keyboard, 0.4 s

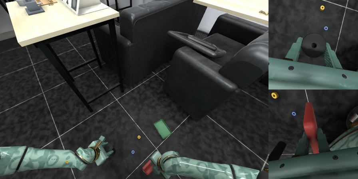R 114 753 8, -21 98 -2, 64 12 -76, 19. L -157 746 93, 36 88 30, 65 -1 -76, 49. Base. Head 0 54. Camera 1017, 0 81 58, 100 0 0

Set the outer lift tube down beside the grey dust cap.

R> x19 L> x10 B 39 -4 0.0
